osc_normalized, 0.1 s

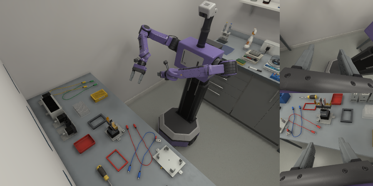R 617 -145 1112, 69 28 -67, 38 -93 0, 60. L 390 -74 1112, -38 -73 -57, -89 46 0, 60. Base. Camera 1260 609 1933, -49 -53 -69, -75 66 3

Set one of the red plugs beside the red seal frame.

[0.000, 0.000, 0.000, 0.000, 0.000, 0.000, -0.28, 0.000, 0.000, 0.000, 0.000, 0.000, 0.000, -0.28, 0.089, 0.000, 0.014]
